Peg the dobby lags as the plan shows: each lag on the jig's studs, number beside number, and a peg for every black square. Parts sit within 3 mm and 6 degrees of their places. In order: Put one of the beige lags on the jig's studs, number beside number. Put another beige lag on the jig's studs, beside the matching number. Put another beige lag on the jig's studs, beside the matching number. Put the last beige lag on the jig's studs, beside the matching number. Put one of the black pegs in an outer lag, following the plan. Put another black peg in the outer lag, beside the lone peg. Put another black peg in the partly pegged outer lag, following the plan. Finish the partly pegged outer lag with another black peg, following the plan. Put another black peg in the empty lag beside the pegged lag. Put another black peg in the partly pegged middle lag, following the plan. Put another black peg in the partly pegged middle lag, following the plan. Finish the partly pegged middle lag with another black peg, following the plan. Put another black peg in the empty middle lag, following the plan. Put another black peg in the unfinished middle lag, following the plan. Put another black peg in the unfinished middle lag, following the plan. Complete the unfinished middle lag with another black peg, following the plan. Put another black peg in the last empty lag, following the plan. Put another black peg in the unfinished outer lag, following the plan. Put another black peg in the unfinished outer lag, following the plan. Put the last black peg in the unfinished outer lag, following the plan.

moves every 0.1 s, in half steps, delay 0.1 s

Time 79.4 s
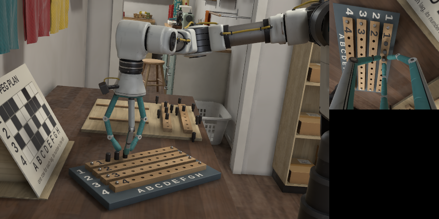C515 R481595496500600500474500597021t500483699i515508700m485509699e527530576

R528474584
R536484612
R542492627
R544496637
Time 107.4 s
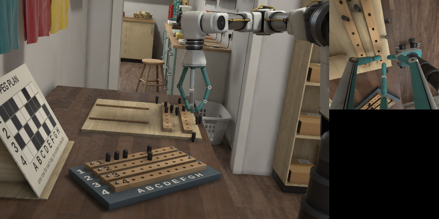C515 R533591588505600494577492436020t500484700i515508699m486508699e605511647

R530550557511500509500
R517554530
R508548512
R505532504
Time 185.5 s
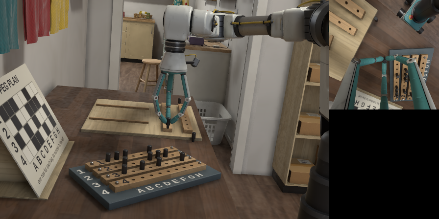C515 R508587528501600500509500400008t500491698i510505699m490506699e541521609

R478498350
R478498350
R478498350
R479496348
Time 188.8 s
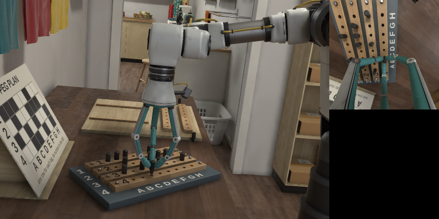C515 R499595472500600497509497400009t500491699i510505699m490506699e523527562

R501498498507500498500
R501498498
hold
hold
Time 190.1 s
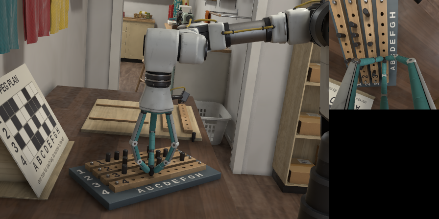C515 R499599471501600500509500400009t500490699i511505699m490506699e523528559

Rt500499500i501501500m499501500
Rt500498500i501501500m498501500
Rt500497500i502502500m498501500
Rt500497500i502502500m498501500
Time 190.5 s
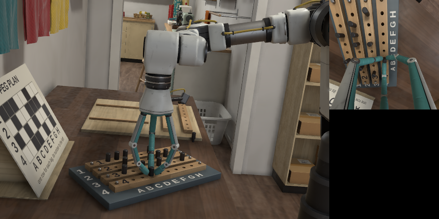C515 R499599471501600500509500400014t500488699i512506699m488507699e523529560

Rt500497500
Rt500497500m499501500
Rm499501500
hold
Rm499500500
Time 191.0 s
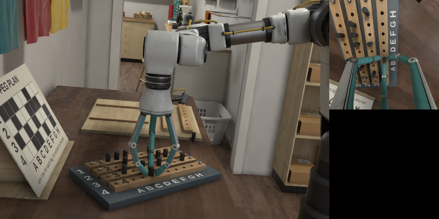C515 R499599471501600500509500400020t500484699i514508699m486508699e523529560

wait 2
R501482498
R502464501
R502452513t500499501i501501501
R503452534
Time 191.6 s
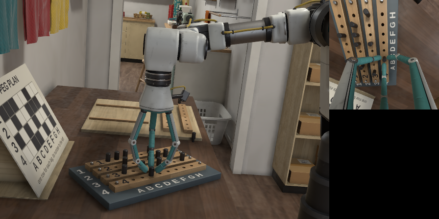C515 R499596472501600500509500400020t500483699i514508699m486508699e523527560

R504464569
R504476603
R504488632e529490624
R505494646
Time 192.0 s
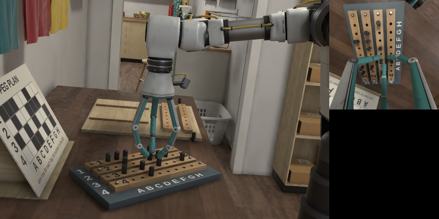C515 R499591485501600500509500400021t500483700i515509700m486508699e525525573

R505498651
R506498654
R507498656
R504498656
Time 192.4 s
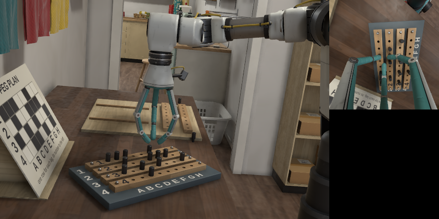C515 R498591509501600499509499400021t500483700i515509700m486508699e533524594

R506498654
R506498654e583484618
R506498654e587480611
R504496656
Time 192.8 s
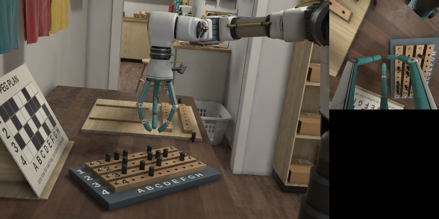C515 R499591534501600499509499400021t500483700i515509700m486508699e545522613

R504496656
R504496656
R507498656502500501500
R506498654
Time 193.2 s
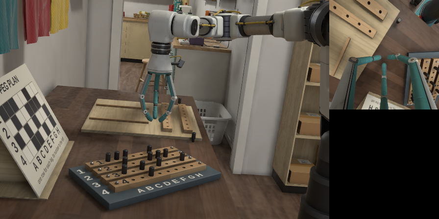C515 R499591558501600499509499400021t500483700i515509700m486508699e559520627

R506498654
R504498656e588476554
R506498657
R506496657
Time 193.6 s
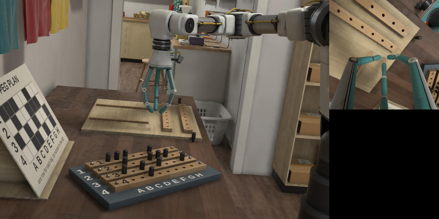C515 R499591583501600500509499400021t500483700i515509700m486508699e573517637

R506496657
R504496656
R506498654
R506498654
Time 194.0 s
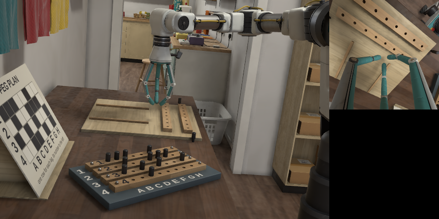C515 R499591607501600499509499400021t500483700i515509700m486508699e584515642

R506496654
R504496656
R506496657
R506498654e515492504
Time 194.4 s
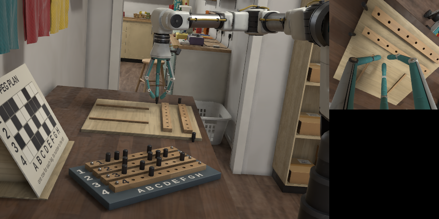C515 R499591632501600499509499400021t500483700i515509700m486508699e590514644

R507502650e506494502
R506510639e498496499
R506526610
R503544576
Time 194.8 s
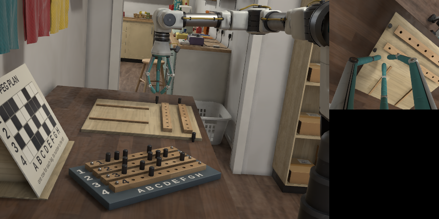C515 R499593654501600499509499400021t500483700i515509700m486508699e591513644

R503550539
R503548518
R502530504
hold
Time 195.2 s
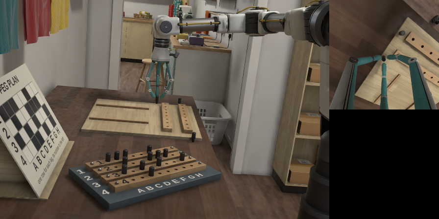C515 R499601660501600500509500400021t500483700i515509700m486508699e589515643

hold
hold
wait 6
R501494496t500506500i495497500m504498501
hold
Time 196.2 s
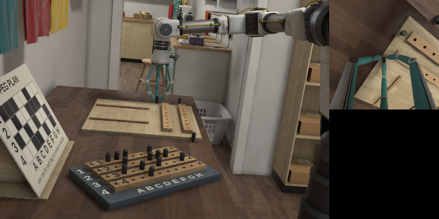C515 R499602659500600500509500400021t500483700i515509700m486508699e589515643

Rt500506499i495497499m504498500
Rt500506500i495497500m505497500
Rt500506500i495497500m506497500
Rt500502499i496498498m505497498
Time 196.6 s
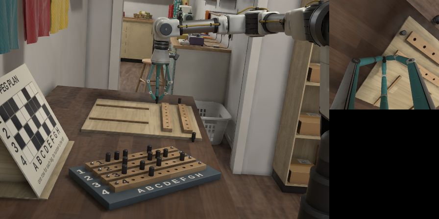C515 R499601659500600500509500400010t500490700i510506700m489506700e589515643

Rt500506497i490494495m510494495
hold
R501488498i491495496m509495496
R501472498
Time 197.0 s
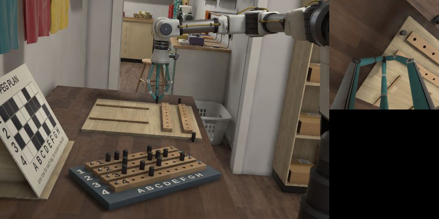C515 R499601659500600500509500400008t500490700i510505699m490505700e589515643

R501448493
R503426484500498500500i491496497
R502422460500494500500
R503430429500490500500
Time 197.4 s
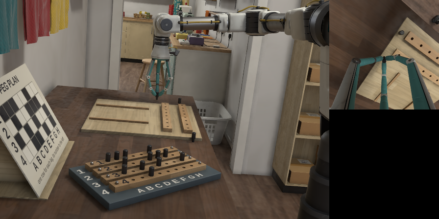C515 R499594658500600500509500400008t500490699i510505699m490505700e591513644

R503450395500484500500
R505472368500480500500
R505486352500478500500
R504494344500478500500
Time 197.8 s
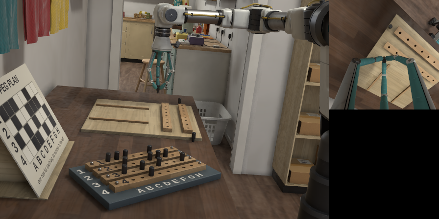C515 R499587643500600500517501402008t500490699i510505699m490505700e592512644

R504496341498478499500e477504493
R505496339498478499500e472500492
R505496339498478499500
R505498339498476499500
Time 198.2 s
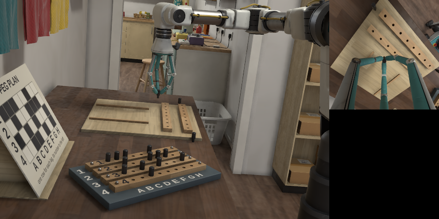C515 R500587619500600501529501404008t500490699i510505699m490505700e588512643

R504498341498476499500
R504498341497476500500
R505498342499478502500
R507498341500478500500e426510466
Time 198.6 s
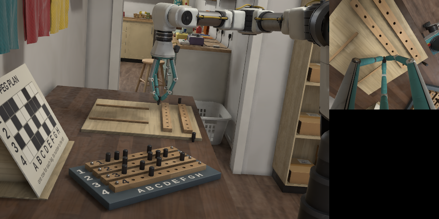C515 R500587594500600500541500409008t500490699i509505699m490505700e578515639

R505498339500478500500
R505496339498476499500
R504496341498476499500
R505496342498476499500
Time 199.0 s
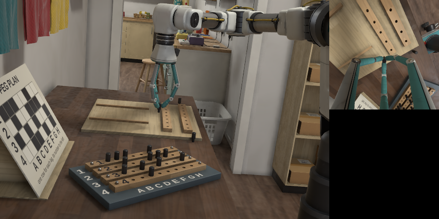C515 R501587569500600500552500414008t500490699i509505699m490505700e565516632

R504498341499476502500
R504498341499478502500
R505498339499478502500e409510415
R504498341500478500500
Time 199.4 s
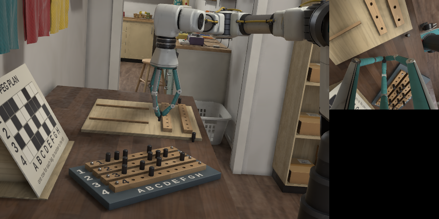C515 R502587545500600500562500421008t500490699i509505699m490505700e550519619

R504496341500476500500
R504498341500476500500
R507498341497476500500
R507498341497478500500
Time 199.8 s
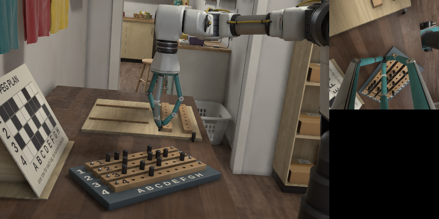C515 R502587521500600501571500430008t500490699i509505699m490505700e536520602

R505498339499478502500
R504498341499478502500
R504500344499478502500i492495497m509496497e449498368
R505502352499480502500
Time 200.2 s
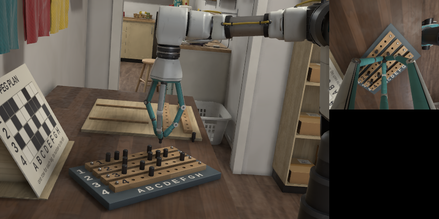C515 R503587496500600500579500439008t500490699i510505699m490505700e526521581

R505510373499484502500
R504520406499488502500
R502526442
R503526471
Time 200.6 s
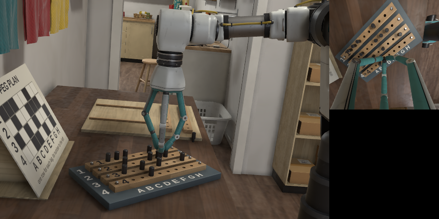C515 R504589477500600500584500446008t500490699i510505699m490506700e523522566

R502522488
R504514495
R503508497
hold
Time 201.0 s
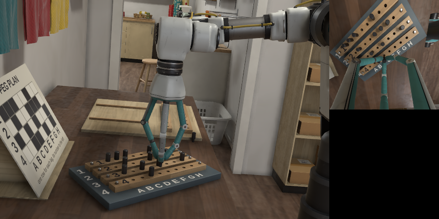C515 R504592475500600500585500447008t500490699i510505699m490506700e523524565

hold
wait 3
R501500498
Rt500507497i491496497
hold
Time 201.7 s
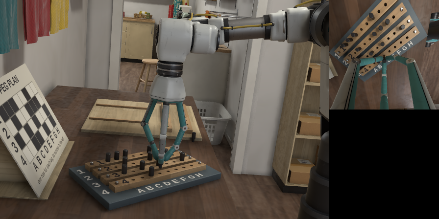C515 R504593475500600499585500447008t500490699i510505699m490506700e523524565

hold
hold
R503508500
R503518500
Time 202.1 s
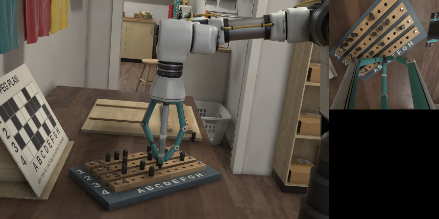C515 R504593475500600499585500447008t500491699i510506700m490506700e523524565

R503524500
R501526498
R501524498
R501524498t500504499i493497498m507496498
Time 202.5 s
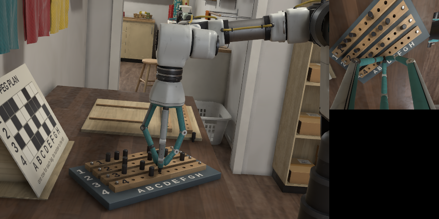C515 R504596475500600499585500447008t500491699i510506700m490506700e524526565

Rt500501499i498499499m502499499
Rt500499500i501500500m499500500
R503502497t500499500i501500500m499501500
Rt500498500i502501500m498501500
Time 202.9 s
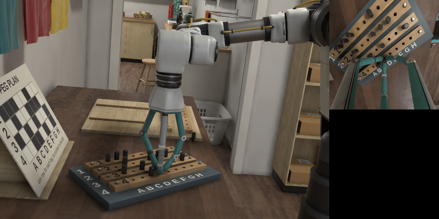C515 R504599475500600499585500447011t500489699i511506700m489507700e524528565

Rt500498500i502501500m498501500
R503498497501500498500t500496500i504502500m497502500
R503498500i503502500m497502500
Rt500497501
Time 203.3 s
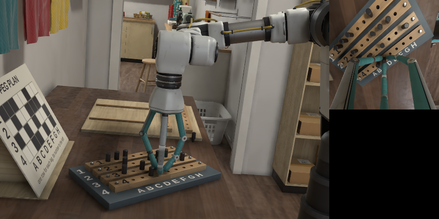C515 R504599475500600500585500447017t500486699i514508700m487508700e524528565

R501498498m499500500
hold
Rt500499500
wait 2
R501482498
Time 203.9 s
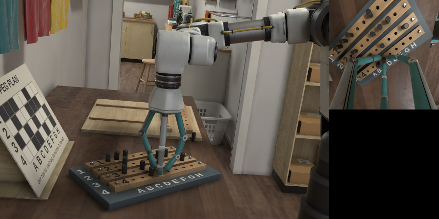C515 R504599475501600500585499447021t500483700i515509700m485509700e524528565

R503466500
R504454511
R507454532502502501500
R511464567502504501500
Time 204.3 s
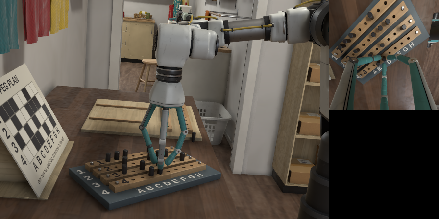C515 R504594477500600500585500447022t500483700i515509700m485509700e524525567

R514476601500508500500
R518486628500510500500
R519494645500512500500e548492638
R519496650501512498500
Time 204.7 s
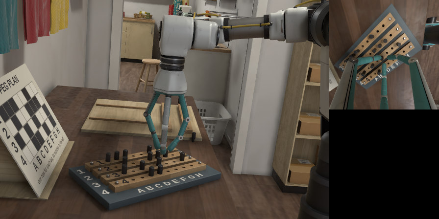C515 R506591494500600500582500443022t500483700i515509700m485509700e528524584

R521498652501512498500
R521498652501512498500
R521498652501514498500
R521498652501514498500
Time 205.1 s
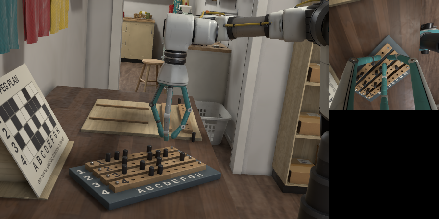C515 R508591518500600499578500437022t500483700i515509700m485509700e539523605

R521498652501514498500
R522498653503512500500
R521498652502512501500
R521496652502512501500e619474598
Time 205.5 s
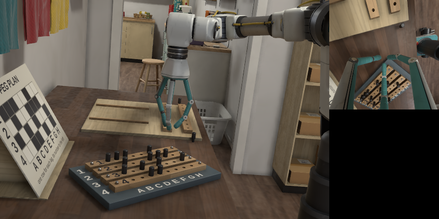C515 R511591542500600500573500432022t500483700i515509700m485509700e554521623

R521498652500514500500
R521498652501514498500
R521498652501514498500
R521496652501512498500
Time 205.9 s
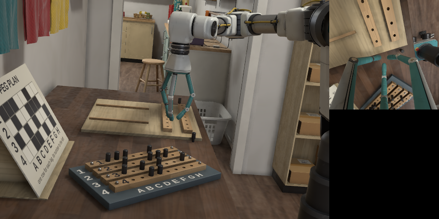C515 R513591566500600499568500427022t500483700i515509700m485509700e573517636

R520496653503512500500
R521496654502514501500
R520498653502514501500
R521498652500514500500
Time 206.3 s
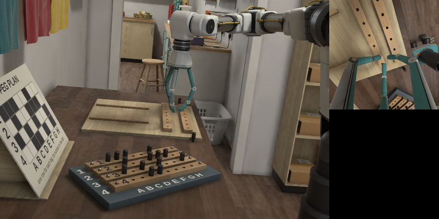C515 R516591590500600499563500422022t500483700i515509700m485509700e591514644

R521498652501512498500
R522496653501512498500
R522496653502512501500
R521496654502514501500
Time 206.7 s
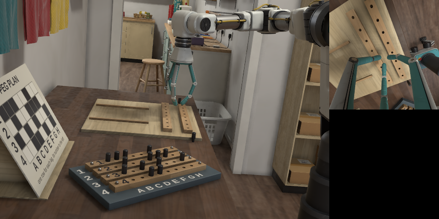C515 R518591614501600499557499418022t500483700i515509700m485509700e604510647

R520496653502514501500
R520496653502514501500
R521498652502514501500
R520502646503512500500
